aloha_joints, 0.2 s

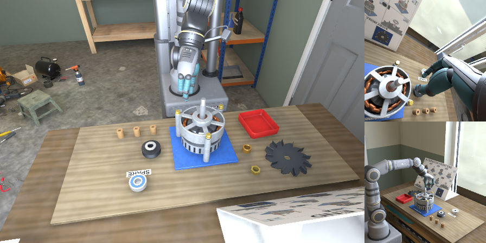R joints 15 -10 12 104 -16 54 33, 459 -48 211, -1 1 -100, 87 -50 -1, 12, tips 13 22 104, 13 57 105, 6 37 62. Torso joints 406. Base. Camera 913 -127 527, -74 10 -67, 14 99 -1
[0.269, -0.169, 0.209, 1.812, -0.288, 0.939, 0.579, 0.15, 0.013, 0.022, 0.104, 0.013, 0.057, 0.105, 0.006, 0.037, 0.062, 0.406, 0.000, 0.000, 0.000]

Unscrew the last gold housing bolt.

[0.327, -0.166, 0.347, 1.907, -0.563, 1.109, 1.238, 0.15, 0.013, 0.023, 0.104, 0.012, 0.056, 0.105, 0.006, 0.037, 0.062, 0.406, 0.000, 0.000, 0.000]
